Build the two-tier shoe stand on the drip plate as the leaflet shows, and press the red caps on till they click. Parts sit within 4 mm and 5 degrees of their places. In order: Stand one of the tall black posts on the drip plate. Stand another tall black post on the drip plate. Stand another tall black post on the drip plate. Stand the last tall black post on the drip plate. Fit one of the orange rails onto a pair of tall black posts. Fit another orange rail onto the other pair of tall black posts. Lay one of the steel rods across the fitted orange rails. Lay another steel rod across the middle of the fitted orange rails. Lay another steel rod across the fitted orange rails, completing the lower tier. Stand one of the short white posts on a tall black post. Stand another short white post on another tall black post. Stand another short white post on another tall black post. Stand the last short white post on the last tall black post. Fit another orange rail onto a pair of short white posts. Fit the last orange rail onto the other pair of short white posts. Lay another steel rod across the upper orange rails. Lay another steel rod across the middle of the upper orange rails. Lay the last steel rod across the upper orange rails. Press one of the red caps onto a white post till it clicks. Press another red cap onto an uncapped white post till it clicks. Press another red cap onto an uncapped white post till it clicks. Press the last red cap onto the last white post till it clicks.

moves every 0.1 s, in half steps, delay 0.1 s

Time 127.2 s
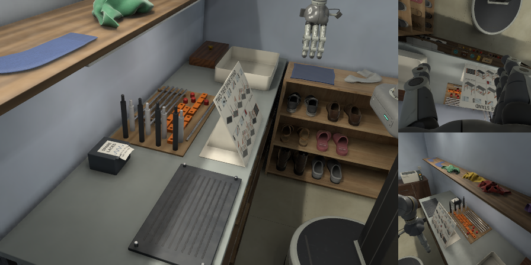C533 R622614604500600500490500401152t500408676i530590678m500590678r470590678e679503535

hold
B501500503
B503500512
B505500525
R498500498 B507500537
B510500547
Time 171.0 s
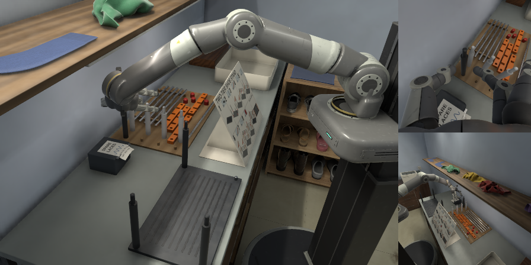C533 R433656531484561577598500520039t500468676i530625657m500530678r470624657e531567485

hold
R500500500
hold
R500502502
R498514516
R494526530
R494534538
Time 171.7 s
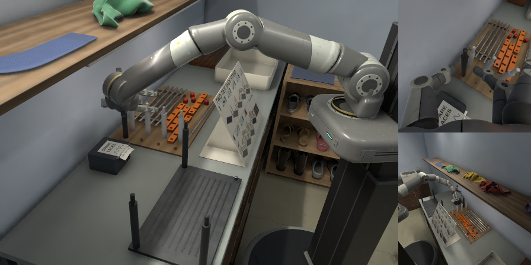C533 R433658533484561577598500520039t500468676i530625657m500530678r470624657e530569486

R494532538
R494526534
R494520526
R498512516
hold
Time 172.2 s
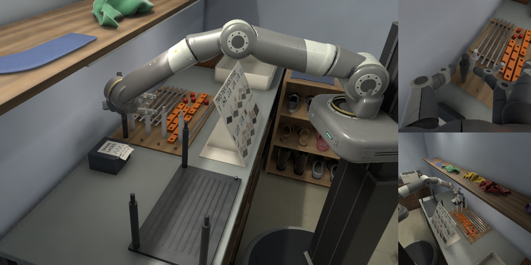C533 R431665542484561577598500520039t500468676i530625657m500530678r470624657e529576490

hold
hold
Rt500504500m500496500
Rt500511500m500488500
Rt500511500
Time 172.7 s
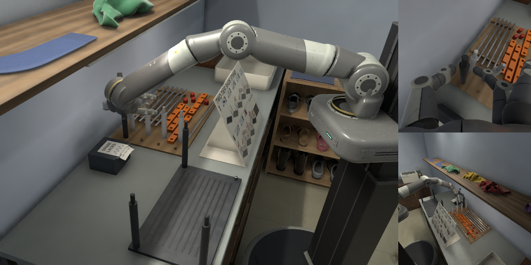C533 R431665542484561577598500520032t500471676i530625657m500526678r470624657e529576490

Rt500511500m500489500
Rt500503499i500499501m500496498r500499500
Rt500504498i500495504m500492496r500496503
R500498500t500506497i500493506m500488495r500492506
R500488500i500493506r500492506
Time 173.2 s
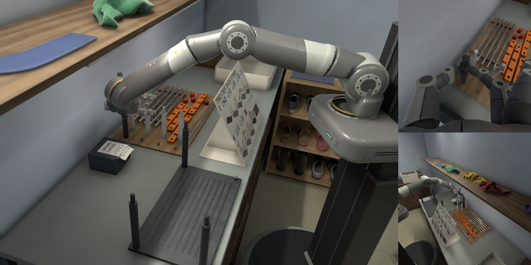C533 R431665542484561577598500520017t500478675i530620661m500519677r470616664e529576490

R500476500i500492506m500490497r500495504
R500468500i500492506r500498502
R500464500i500492506r500499500
R500466500i500492505
R500472500i500493505r500498501
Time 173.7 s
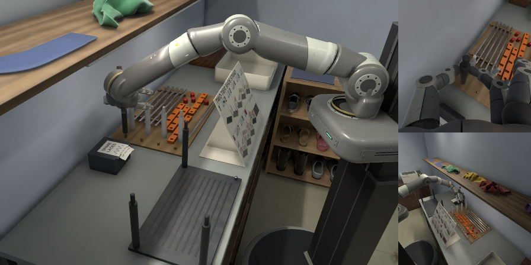C533 R431657542484561577598500520017t500478675i530610669m500519677r470608670e530570490

R500486500r500494504
R500496500i500496502r500493504
Ri500501499r500495503
hold
R502498498i500498501r500498501
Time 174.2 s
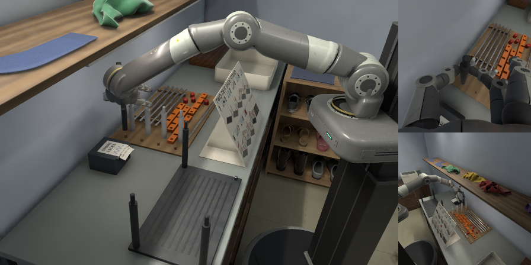C533 R431655542484561577598500520017t500478675i530606671m500519677r470602674e531569490

R512492490500500498500
R524484482500500496500
R542472468502500494500
R558464459504500492500i500498501r500498500
R571458451504502490500
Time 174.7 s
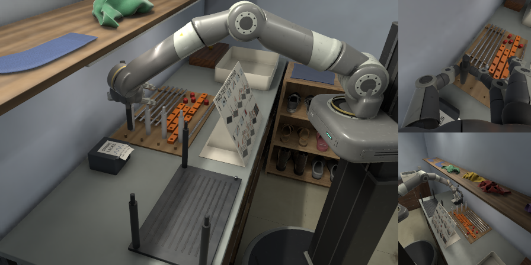C533 R440650536486561578598496521017t500478675i530602674m500519677r470599675e535557487

R579456447504504488500r500498501
R581456445504504488500i500498501r500496501
R583456447504502488500
R585456447504502488500
R585458447504504490500
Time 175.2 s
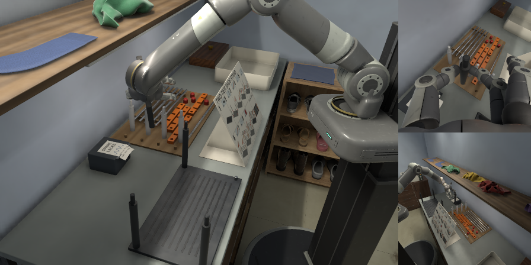C533 R462638521492559581597486520017t500478675i530600675m500519677r470594676e545538479

R585462447502504490500e540448480
R587466447502504490500e542450482
R591470451504504492500e544454479
R593476451
R595488451
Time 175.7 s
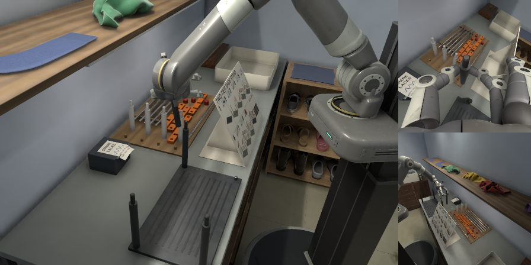C533 R486629507496557582596480518017t500478675i530599675m500519677r470594676e558524474

R597498451500502500500
R597512453498500502500
R597520455496500506500
R597528455496502508500
R595532455496502508500
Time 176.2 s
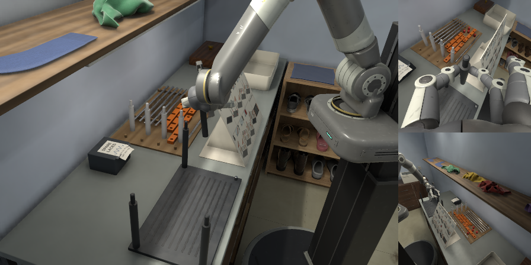C533 R512633495492558581597486520017t500478675i530599675m500519677r470594676e571515468

R593536455496500508500e522490482
R590542457494500510500
R584550461494500510500
R576558461496500508500
R560560469496500506500
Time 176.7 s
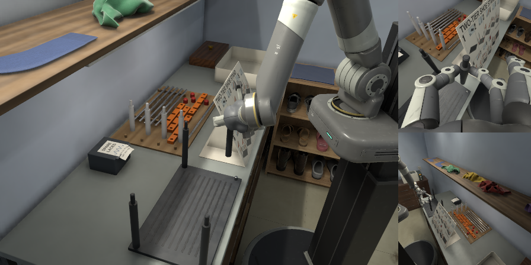C533 R536645483486560579598496521017t500478675i530599675m500519677r470594676e574514460

R542558480496500504500
R524548490
R510538494498502500500
R504524498
R502512500
